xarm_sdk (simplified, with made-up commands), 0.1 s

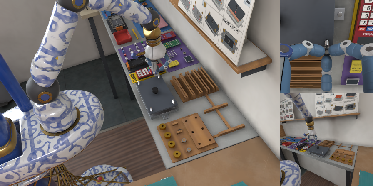R 513 62 921, -1 -1 -100, 60 80 -1, 10, tips 0 -12 133, 11 6 133, -11 7 133. Base. Camera 189 -841 1695, 18 72 -68, 91 -38 -17
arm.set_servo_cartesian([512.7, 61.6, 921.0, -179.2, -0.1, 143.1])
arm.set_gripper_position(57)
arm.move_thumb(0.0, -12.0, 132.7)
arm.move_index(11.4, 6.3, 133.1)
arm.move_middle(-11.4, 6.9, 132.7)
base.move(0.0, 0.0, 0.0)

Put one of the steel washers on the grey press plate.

arm.set_servo_cartesian([513.1, 60.7, 918.7, -179.3, -0.1, 143.1])
arm.set_gripper_position(0)
arm.move_thumb(0.0, -6.5, 128.7)
arm.move_index(3.3, 1.7, 126.9)
arm.move_middle(-4.5, 2.8, 127.8)
